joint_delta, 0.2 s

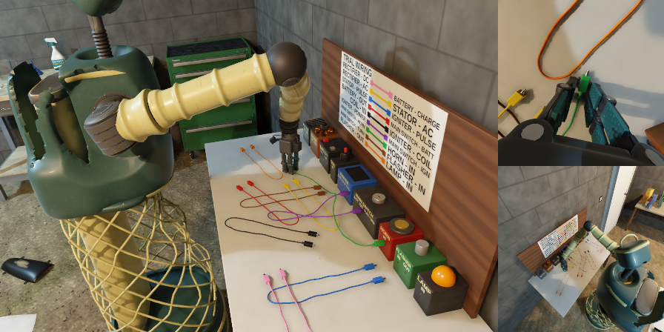R joints 108 10 47 104 -78 -48 -52, 654 73 23, 0 1 -100, 71 70 1, 25. Torso joints 704. Base. Camera 355 -1246 850, 8 86 -51, 99 -14 -9

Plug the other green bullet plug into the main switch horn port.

R500500500501500500501475 B500500500
